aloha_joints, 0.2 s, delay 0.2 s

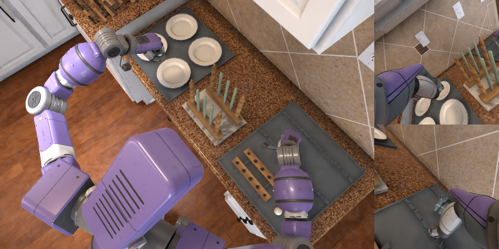R joints 72 56 -51 92 44 -60 39, 591 -320 75, 0 -1 -100, 100 -8 0, 41, tips 15 19 124, 24 75 125, 6 75 126, -10 41 66. L joints 102 58 -56 95 80 -63 4, 606 239 303, 17 -10 -98, -85 49 -19, 0, tips 35 -65 102, 21 -42 63, 6 -40 64, -10 -38 59. Torso joints 419. Base. Camera 187 -151 1118, 27 20 -94, 47 -88 -5
[1.782, 1.015, -0.986, 1.663, 1.404, -1.104, 0.067, 0.00, 0.035, -0.065, 0.102, 0.021, -0.042, 0.063, 0.006, -0.040, 0.064, -0.010, -0.038, 0.059, 1.252, 0.971, -0.887, 1.605, 0.767, -1.039, 0.674, 0.43, 0.015, 0.019, 0.124, 0.024, 0.075, 0.125, 0.006, 0.075, 0.126, -0.010, 0.041, 0.066, 0.419, 0.000, 0.000, 0.000]

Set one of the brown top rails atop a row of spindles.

[1.782, 1.016, -0.986, 1.668, 1.402, -1.104, 0.071, 0.00, 0.034, -0.066, 0.101, 0.021, -0.043, 0.064, 0.005, -0.040, 0.065, -0.010, -0.037, 0.059, 1.250, 0.974, -0.886, 1.607, 0.768, -1.038, 0.674, 0.43, 0.015, 0.019, 0.124, 0.024, 0.075, 0.125, 0.006, 0.075, 0.126, -0.010, 0.041, 0.066, 0.419, 0.004, 0.018, -0.033]
